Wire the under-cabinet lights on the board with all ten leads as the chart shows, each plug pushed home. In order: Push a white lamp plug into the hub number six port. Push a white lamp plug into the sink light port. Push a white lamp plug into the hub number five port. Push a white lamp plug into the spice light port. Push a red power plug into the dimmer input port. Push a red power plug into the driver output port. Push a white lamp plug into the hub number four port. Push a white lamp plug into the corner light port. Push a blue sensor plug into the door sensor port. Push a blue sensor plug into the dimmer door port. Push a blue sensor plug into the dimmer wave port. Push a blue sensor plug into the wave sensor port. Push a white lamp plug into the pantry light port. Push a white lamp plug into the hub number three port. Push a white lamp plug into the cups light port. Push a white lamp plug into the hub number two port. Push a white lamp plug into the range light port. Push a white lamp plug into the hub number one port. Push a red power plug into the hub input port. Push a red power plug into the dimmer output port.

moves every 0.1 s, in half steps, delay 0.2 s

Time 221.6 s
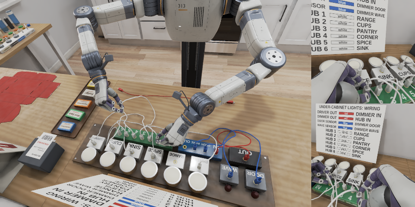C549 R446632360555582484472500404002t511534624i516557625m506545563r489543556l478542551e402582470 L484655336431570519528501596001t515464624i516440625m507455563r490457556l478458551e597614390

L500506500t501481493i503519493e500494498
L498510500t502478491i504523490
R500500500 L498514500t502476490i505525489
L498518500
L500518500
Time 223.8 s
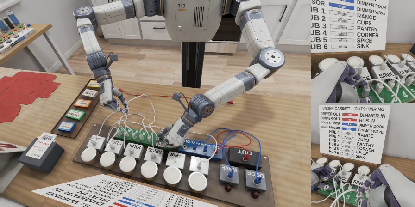C549 R457631358558580484472502404002t511534624i516557625m506545563r489543556l478542551e404581464 L485656336431570519528501596012t516473624i515433625m507458568r490460561l479461555e598614390

R617498481499500492500e532496439 L561404482r500500502
R612502476499500490500 L565404484499502494500m500500502r500500502l500500502e556442493
R602502456501500492500 L577420483499502492500l500500501e562450500
R584500434501500492500 L592440479499502490500e569452508
R558500410499500494500 L607466480499500490500
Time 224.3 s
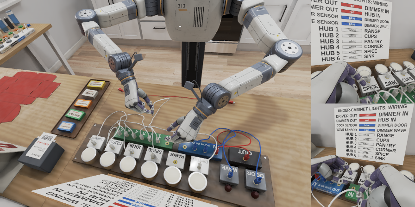C549 R481630354563576485472503404002t511534624i516557625m506545563r489543556l478542551e410581452 L496640333432571518527502596013t515473624i516433625m507457573r490459565l479461559e608606388

R534500394 L610474478499500490500
R518500386500500496500t502510497i501491497 L613488480499500490500
R511504384t502512497i502489496 L611498480497500490500
R510516387500502496500t502514496i502487495 L611514480497500490500e563490528
R509534397t503515495i502486494 L605528480497500488500
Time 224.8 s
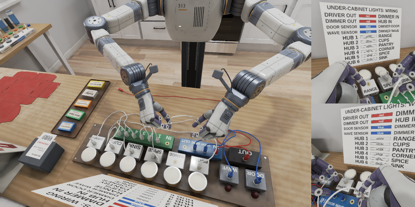C549 R495630331567573486473506404002t511534624i516557625m506545563r489543556l478542551e429585431 L523630328439577517528500596013t515473624i516433625m507457574r490459566l478461559e628598393

R506568429t504517494i503484493 L585532484
R500592462i503483493 L559526489499502494500
R497594486 L531516493
R496570496t505514496i502487495
R498538500t505513496i502488495
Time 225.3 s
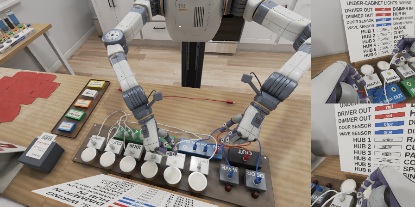C549 R498643314568572485473506404000t509535623i517556625m506545563r489543556l478542551e446599422 L543636324444581516528500596013t515473624i516433625m507457574r490459566l478461559e636598398

Rt507515496i502486495
Rt507517495i502484494
Rt506512497i501490497
Rt504509498i500492498 L500500500
Rt504509498i500492497
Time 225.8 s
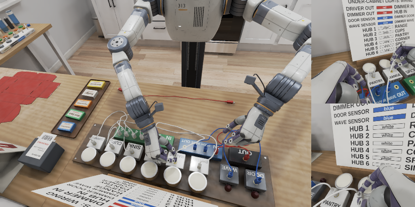C549 R497650314568572485473506404001t511535624i517556625m506545563r489543556l478542551e447602422 L544636324444582516528500596013t515473624i516433625m507457574r490459566l478461559e636598399

Ri501491497
hold
hold
hold
hold
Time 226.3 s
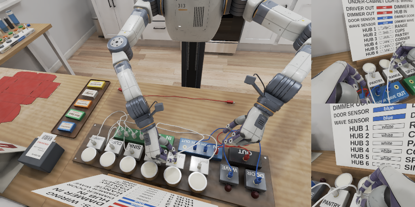C549 R497650314568572485472506404002t513534624i516557626m506545562r489543556l478542551e447602422 L544636324444582516528500596013t515473624i516433625m507457574r490459566l478461559e636598399

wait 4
R498506500497500494500
R494512501493500491500e494516505
R494516501e497518506
R496512498e500510504
R500510500t503512496i502489496
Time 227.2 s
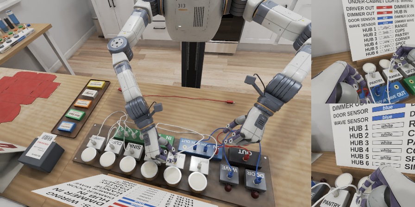C549 R497651314570570484473505404002t513534624i516557626m506545562r489543556l478542551e446603423 L544636324444582516528500596013t515473624i516433625m507457574r490459566l478461559e636598399

R502512500t503514496i502487496
R500512500t503512496i502489496
R500512500t503514496i502487495
Rt503515495i503485494
Rt503517495i503483494
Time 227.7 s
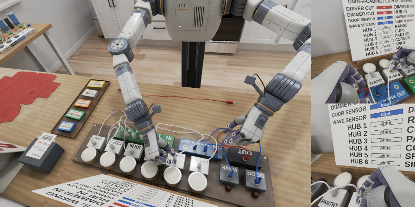C549 R497653313570569483473504404001t513535624i516558626m506545562r489543556l478542551e447605423 L544636324444582516528500596013t515473624i516433625m507457574r490459566l478461559e636598399

Rt503519494i503482493
Rt503520493i502481492
hold
R500506500t504525490i505476489
R500510500t504526489i505475488
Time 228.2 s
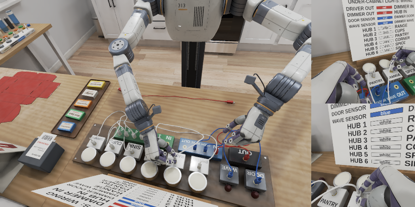C549 R497654314570569483473504404001t513535624i516557626m506545562r489543556l478542551e447605423 L544636324444582516528500596013t515473624i516433625m507457574r490459566l478461559e636598399

R500514500i505474488
R500518500t505526489
R500522500
R500524500
R500526500
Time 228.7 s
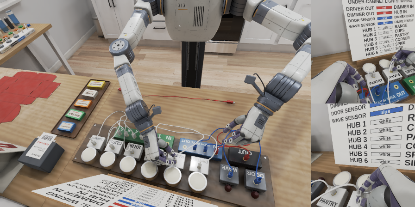C549 R497655314570569482473504404000t513536624i516557626m506545562r489543556l478542551e447606423 L544636324444582516528500596013t515473624i516433625m507457574r490459566l478461559e636598399

R502526500
R502526500
hold
hold
hold
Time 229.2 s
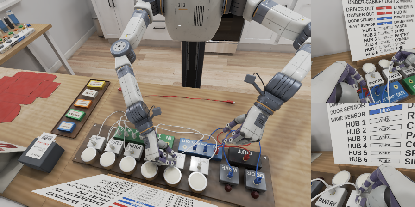C549 R496656313571569482472503404001t515535624i517557626m506545562r489543556l478542551e448608423 L544636325444582516528500596013t515473624i516433625m507457574r490459566l478461559e636598399

hold
R502510500i504475488 L503502508499500494500
R502502500t502519493i503483492m500500502r500499502l500500501 L508502521497500488500
R502500500t500504498i500498498m500499507r500499504l501498505 L515500535496500480500
R502500500t500493500i498509500m500500507r501497507l501497506 L518498545494500476500
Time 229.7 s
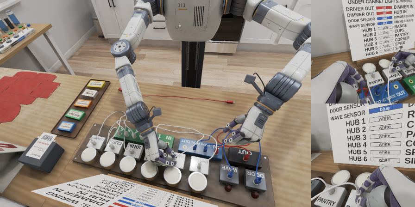C549 R496657313570569482472503404001t515535624i517557626m506545562r489543556l478542551e448608423 L544636325445582516528500596013t515473624i516433625m507457574r490459566l478461559e637598399

Rt500492500i498510500m500499508r500498508l501498507 L521498550494500474500
R498498500t500492500i497510500m500498504r500499505l500499505 L519500552494500474500
R490490503t500496500i499504500m500499504r500500502l500500505 L519498550494500474500
R476474506500500500500t500499500r500500501 L519498550496500474500
R459442510503500506500i500499500 L519498552496502474500
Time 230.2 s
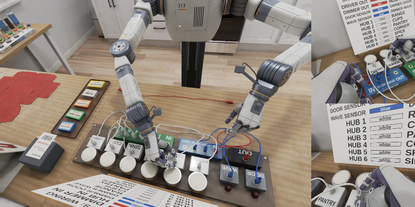C549 R497656313570569483473504404012t515527624i516567625m506543572r490540565l479539558e448607423 L549636335461591512528500596013t515473624i516433625m507457574r490459566l478461559e642593402

R443412517503498512500e443428511 L519500554494502474500
R436394528506498522500m500501500e436404520 L519498554494502474500e511482507
R438396546509498529500 L519498554494500474500e509482505
R444428571511500533500l500500499 L519498554494500474500e502484502
R444464594511500533500l500500498 L519502552494500474500e502490502
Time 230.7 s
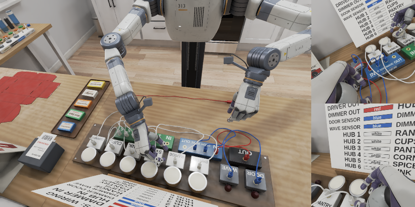C549 R487643316566574484473504404014t515526624i515567625m506543574r490540566l479539562e438596426 L554636347480598507528499596013t515473624i516433625m507457574r490459566l478461559e646590404

R446490607511498531500 L519506552496502474500e500492500
R444494614511498531500 L519506554495502472500e500492498
R448500615511498529500 L521514558495502472500e500498498
R448500615511498531500 L522518560494500474500e496498496
R448500613511498531500 L524526560494500474500
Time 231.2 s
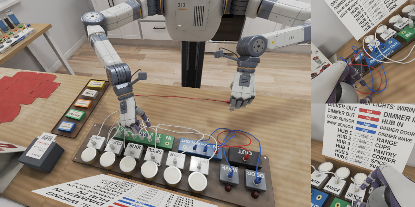C549 R471634340542590491472504404014t515526624i515567625m506544574r490540566l479539560e418576443 L560637361503600502528497596013t516473624i516433625m507457574r490459566l478461559e647587405

R448500611513498531500 L524532562494500474500
R448500611513498529500 L524534564496502474500
R448500611511498529500 L524534564496500474500
R448502613511498531500 L524536564496500474500
R448504615511498531500e471488577 L524534562494500474500
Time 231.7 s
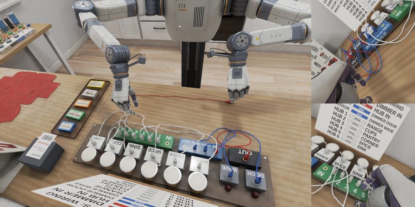C549 R459634364522598498471504404014t515526624i515567625m506544574r490540566l479539560e409571456 L565642374521598497528497596013t516473624i516433625m507457574r490459566l478461559e646588404

R448510613513498531500 L519530550496502478500
R448518611513498529500 L515522537497500484500
R450530609511498529500 L508512519499500492500
R450540607511498529500
R450544607511498529500
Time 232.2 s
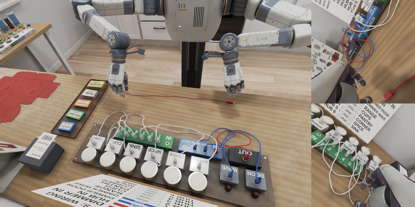C549 R445635390498600505471504404014t515526624i515567625m506544574r490540566l479539560e401570475 L571649387538592493528495596013t516473624i516433625m507457574r490459566l478461559e642593401

R449546605511500527500
R451548605511500527500
R453546603511500527500
R462538586508498523500
R471528561505498516500
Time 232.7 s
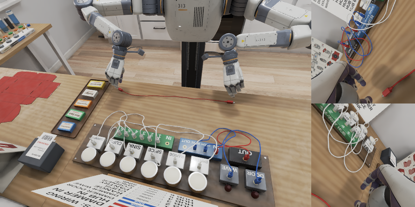C549 R433645415475596512471505404014t515526624i515567625m506544574r490540566l479539560e397578494 L571650388539592494528495596013t516473624i516433625m507457574r490459566l478461559e641593401

R485514532503500508500
R493506513
hold
hold
hold
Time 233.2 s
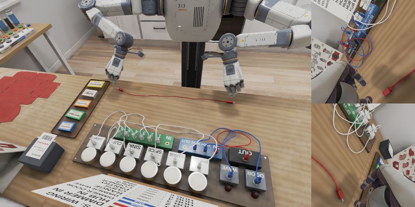C549 R426650429464592515471505405014t515526624i515567625m506544574r490540566l479539560e397583506 L571650388539592494528495596013t516473624i516433625m507457574r490459566l478461559e641593401

hold
R502508498503506508500 L498512502495500492500
R504518498505512516500e496500436 L496524504492502483500e455510474
R506528495510520521500 L495536507489502473500
R505532493510522523500 L493540507487502469500
R507532493510524525500 L491544511487502469500e416524462
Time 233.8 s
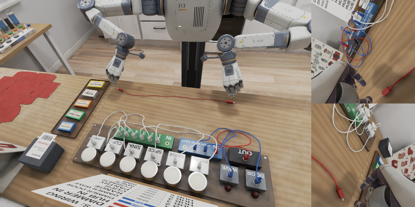C549 R426652429461590518467505406014t515526624i515567625m506544574r490540566l479539560e397582501 L571652388543590491527496596013t516473624i516433625m507457574r490459566l478461559e638594399

R508532497511524527500 L491544511487504469500e393480452
R508532497511526527500 L495540509485502471500e375448449
R506532495510524525500 L496534504487502473500e376440457
R506530495510522523500 L498522504492500483500e418468477
R506528495510520521500e533522421 L500510502497500492500e465486491
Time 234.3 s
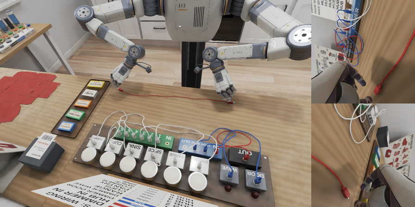C549 R427659428449579534449503414014t515526624i515567625m506544574r490540566l479539560e400585474 L571661390563575482529499596013t516473624i516433625m507457574r490459566l478461559e616593388

R506528497505512516500e525520445 L502514502
R504530500503506508500e517518468 L502524500
R500528502e507516489 L500528500
R498524500e502510496 L498520500
R498514500e500502498 L498514500
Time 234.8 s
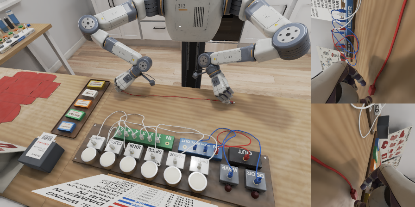C549 R428665428443569545438500422014t515526624i515567625m506544574r490540566l479539560e407590459 L571666390569569479529500596013t516473624i516433625m507457574r490459566l478461559e605590385

R500508500 L500508500
L500504500
hold
Li499500500
Rt500505500i500496500 Lt500496500i500504500
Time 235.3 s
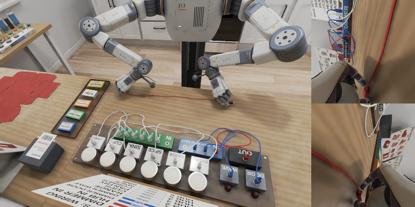C549 R428669428443569545438500422014t515526624i515567625m506544574r490540566l479539560e407591458 L571669390569569479529500596013t515473624i515433625m507457574r490459566l478461559e605592385

hold
Ri500495500 Li500505500
Rt501504500i501495500 Lt501496500i501506500
Rt501504500i501495500 Li501506500
Ri501494500 Lt500497500i501507499
Rt500504500i501493500 Lt500497500i501508499
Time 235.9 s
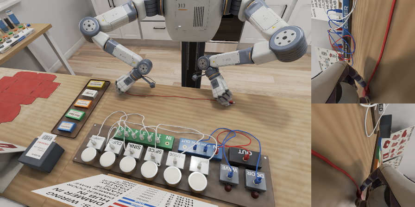C549 R428669428443569545438500422006t515532624i515563626m506544574r490540566l479539560e407591458 L570669390569569479529500596006t515468624i515437626m507457574r490459566l478461559e605592385

Rt500504500i501493499 Lt500496500i501507499
Rt500502499 Lt500501500
Rt501509497i502488496m500500498r500501498l500500498 Lt501495498i502508497
Rt502516494i503482493m500500497r500500497l501500497 Lt501487495i502515494m500500497r500500497l501500497
Rt502518493i504480492m500500497r500500497 Lt502481493i503519492
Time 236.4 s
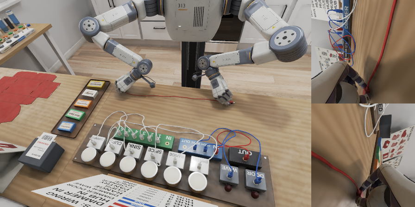C549 R428668428443569545438500422002t515535625i516560626m506544574r490540566l479539560e407591458 L570668390569569479529500596002t515466625i515440626m507457574r490459566l478461559e605592385

Rt502519493m500500497r500500497l501501497 Li503518493m500500497r500500497
Ri503480492m500500497r500500497 Lt502483494m500500497r500500497l500500498
Rt502517494m500500497r500500497l500500498 Lm500500497l500500498
Rm500500497r500500497l500500498 Lm500500497r500500497l501499498
Rt502516494i503482493m500500497l500500498 L502502500m500500497r500500497l501499498
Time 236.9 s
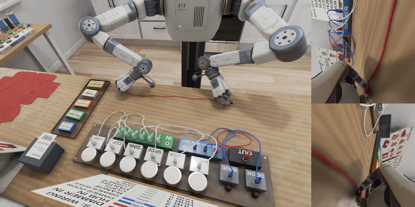C549 R428668428443569545438499422000t515536624i517558626m506544569r490540561l479540556e407591458 L570669390569569479529500596000t515465623i516442625m507456570r490459562l479461556e605592385

Rt503518493i504480492m500500497r500501497l500501498
Rm500500497l500501498 Lm500500497r499499497l500500498
Rm500500497
Rm500501498r500501499l500501499
Lm500499498r500499499l500499499
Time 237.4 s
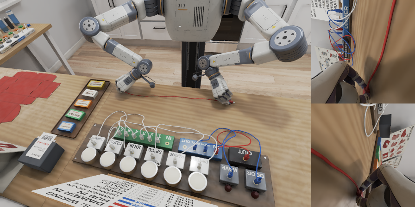C549 R427668428443569545437499422000t515536624i518558626m506544564r490541557l478541552e407591458 L571669390569569479529500596000t515465624i516442625m507456565r490459558l479460552e605592385

hold
Rt502513496i500484494r500501500
Rt501504499i500495498
Rt500499500i501501500r500499500
Rt500497500i501503500r500499500
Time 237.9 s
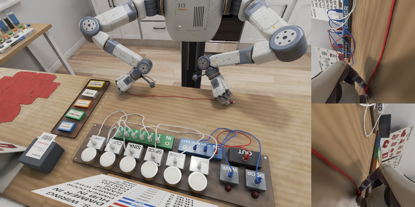C549 R428668428443569545437499422001t515536624i517558626m506545563r490542556l478541551e407591458 L571669390569569479529500596001t515465624i516443625m507455563r490458556l478459551e605592385

Rt500497499i501505500
hold
Rt500499500
Rt500501500i501505501
Rt500501500
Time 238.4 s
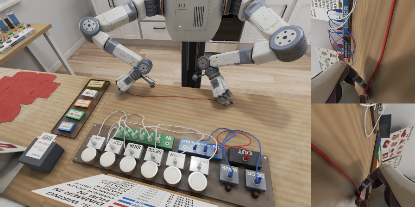C549 R428668428443569545437499422006t515532624i518561625m506545563r490541557l478541551e407591458 L571669390569569479529500596001t515465624i516443625m507455563r490458556l478459551e605592385

Ri501505502
Ri502506502
hold
Rt500502501i498498501m500498511r500499510l501498508
Ri497496500
Rt500503501i498495500
Rt501503499i500495498
Rt502510496i502489496m500501499r500500498l500500499
Rt502517494i503483493m500500497r500500497l500500497
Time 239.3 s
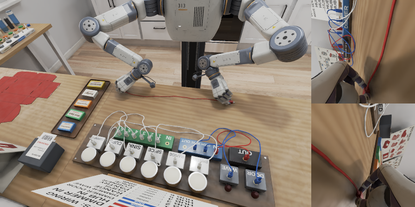C549 R428668428443569545438500422003t514533625i516558626m506543573r490540566l479539559e407591457 L571669390569569479529500596001t515465624i516443625m507455563r490458556l478459551e605592385

Rt502519493i504481492
Rm500500497r500500497l501500497
Rm500500497r500500497
Rt503516494m500500497l501501498
Rm500500497r500500497l500500498
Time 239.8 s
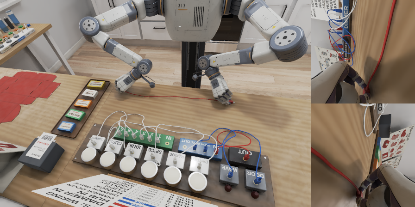C549 R427668428443569545437499422000t514536623i520557626m506543570r491540562l479539556e407591458 L571669390569569479529500596001t515465624i516443625m507455563r490458556l478459551e605592385

hold
Rt505516494m500500497r499500497l500500498
hold
Rt506516494m500500497r500501498
Rm500501498l500501499
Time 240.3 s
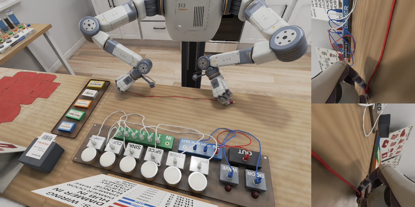C549 R427667428443569545437499422000t513536623i521557626m507544566r490540559l479540553e407591458 L571669390569569479529500596001t515465624i516443625m507455563r490458556l478459551e605592385

R506496497500498496500 L498492498
R512470497499498492500t506517494m500501499r499501499 L494472501500500502500
R518434494497498486500 L488448501503500506500t503486495i503514494r500499499l500499500
R524400494492498479500t506511497i496486495r499501499l500501499 L484426505503500512500t502491497i501509497e518448500
R531390493487496473500t505506499i495491497r500502499e483464536 L481414508505500516500t502493498i501507498e514420501
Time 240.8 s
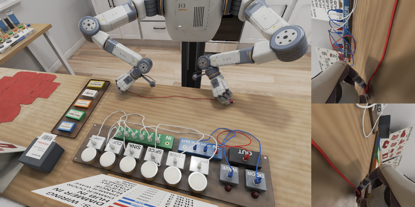C549 R429665427444570544438500422000t514536623i522556626m507545563r490541557l478541551e406588460 L570666390568570479529500596001t515465624i516443625m507455563r490458556l478459551e606590385

R535392489485494467500i497491497e477446560 L477410508506500522500e511396505
R538406480483494463500t503510497e483452556 L472416505508500525500t501492498i501509497e519400512
R541418468482494459500t501513496i502489496e488456543 L474422502509500527500t500493498i501508497e540420518
R552434455482496459500t499509497i501493497 L480434498511500529500e561448525
R557446443484496461500 L487446489509500529500t501492498
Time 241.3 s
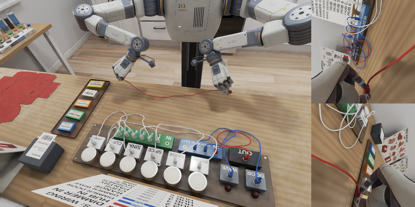C549 R436643425460584535441506419002t518533624i516557626m507545562r490543556l478542551e402579470 L565648391558579482529500596002t516465624i516442626m507455563r490457556l478458551e609573386

R560452434484494461500t499508498 L492458477509498529500
R560456430482494461500i501491497 L497468470511498529500
R562458430482494461500t500508498i502490497 L501476466511500531500
R564460432482496461500t500511497i502489497 L503478464509500531500e590522544
R570464431482496461500t500513496i502487496 L505480463509500531500t501491497i501508497e585524546
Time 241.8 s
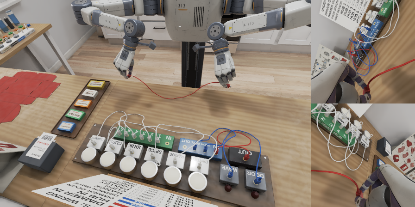C549 R450630412487597522448513416002t517534624i516558625m507545562r490543556l478542551e402574471 L561637389538592489529500596002t516466624i516442625m507455563r490457556l478458551e625565393

R578472431483496463500t500511497i502489496e515498462 L505482463509500529500t501492498i501508498
R588484430485494465500t500508498i501490497e521496450 L505480463509500529500
R596492431485494469500t501510497i502488496 L505480463509500529500
R598498433485496471500t501513496i502487495 L505480463509500531500
R600500434487496471500t501515495i503485494 L505482463509500531500
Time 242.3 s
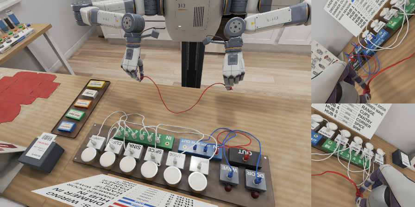C549 R469623395516598509456516412002t516534624i516557626m507545562r490543556l478542551e405573463 L561632381515599496529500596002t516465624i516442626m507455563r490457556l478458551e644569404

R598500435487496471500t501516494i503483493 L503482464509500531500
R598500435487496471500t501518493i503482492e542518436 L503482464509498529500
R600500434485498471500 L502482462509498529500
R600500434485498471500i502482493 L504482461509500531500
R594504429487496473500 L505484463509500531500
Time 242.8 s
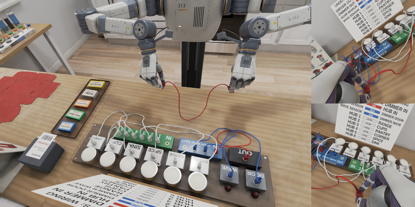C549 R493622379538592501463517409001t515535624i517557626m507545562r490543556l478542551e414576448 L561628372490599503529500596002t516465624i516442626m507455563r490457556l478458551e654574413

R583508418487496473500e551534445 L503484464509500531500t500492497i501509497
R553516405488498475500e542536458 L500486458509500529500t500493498i501508497
R514524394490498479500e531536471 L495492446509500529500
R482532387490498483500t505516494i501481492e522540482 L490502435509500527500
R465534383493498485500e526536479 L483514423506498522500
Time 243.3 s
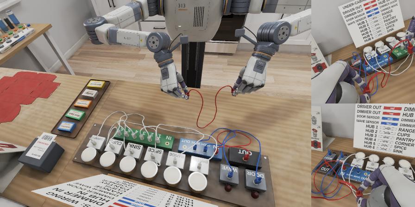C549 R515623361558581494469515406000t513536623i519557626m507545562r490543556l478542551e425583434 L561623364467594510528500596002t515465624i516442626m507455563r490457556l478458551e659577419

R463542387493500487500 L480522417503498516500e468502461
R464554395493500487500 L476528418503500512500t501491497i501508497e462506455
R470574418493500491500 L476528418503500512500t501489497i502510497e458508454
R477600450495500494500 L477530420503500512500t501487496i502512496e454512454
R488602477 L479526426503498510500t501486495i502514495
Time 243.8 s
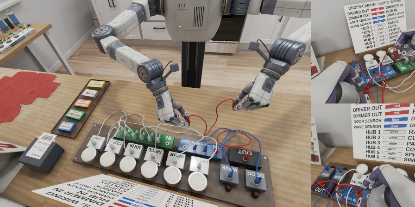C549 R510631335568573491473514405000t514536623i520557626m507545562r490543556l478542551e433592429 L557626346452586514528500596002t515466624i516442625m507455563r490457556l478458551e654578412

R493590493t505516495 L483520443501498508500t501489496i502513495
R496554498 L489512465t502487496i503514495
R498526500t505511497i498487495 L497506484t501493498i501509497
R500508502t505507498i497491496 Li501507498
Ri498492497
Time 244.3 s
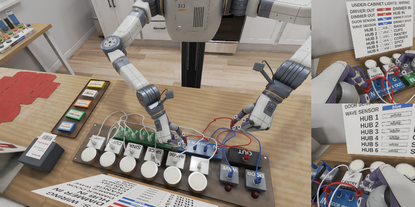C549 R508651328570571490473513405001t515535624i520557626m507545562r490543556l478542551e438604428 L552632331445582516528500596001t515465624i517442625m507455563r490457556l478458551e645582403

hold
Rt500508498i501492498
hold
hold
R500498500494500501500
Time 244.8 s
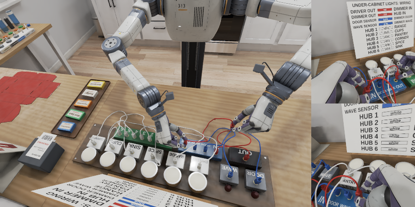C549 R508652328570571490473513405002t518534624i516558626m507545562r490543556l478542551e438604428 L552632330445582516528500596002t515465624i516442626m507455563r490457556l478458551e645582403

R498498502488500503500
R498498504480500504500t499508498
R498498504476500504500
R501498506476500504500
R501500506476500504500
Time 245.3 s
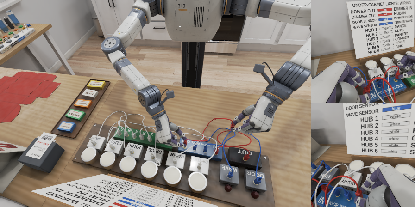C549 R507652329568571484473504404002t517534624i516558626m507545562r490543556l478542551e436606430 L552632330445582515528500596002t515465624i516442626m507455563r490457556l478458551e645582403

R498502504480502504500
R498506502486502503500
R500502500492500501500t499508498i502491497
hold
Rt499508497
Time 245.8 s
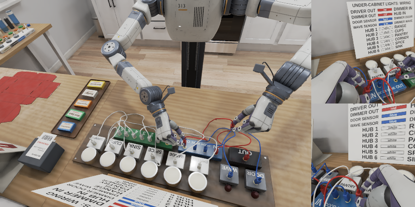C549 R507652329566570473472489405002t516534624i516558626m507545562r490543556l478542551e434612433 L552632330445582515528500596002t515465624i516442626m507455563r490457556l478458551e645582403

R500502500
hold
hold
hold
R502502500510500499500
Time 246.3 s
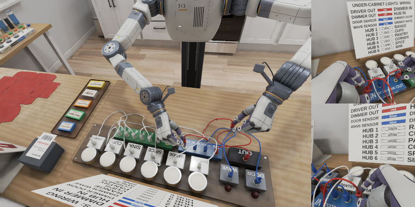C549 R507652329566569472473488405002t514534624i517557626m507545562r490543556l478542551e434612433 L552632330445582515528500596002t515465624i516442626m507455563r490457556l478458551e645582403

R502504498520500496500e506460479
R502504496526500494500
R501504494524500494500t502508498 L500500500
R500506496516500495500t502510497i501490496
R500506498t502508498i501492497 Lt502493498
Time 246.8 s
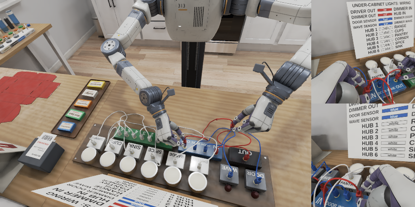C549 R508653329568570479472497404002t514534624i517557626m507545562r490543556l478542551e435607431 L552632330445582515528500596002t515465624i516442626m507455563r490457556l478458551e645581403

R500510502502500500500
R500510502
R500510500
R500510500
hold
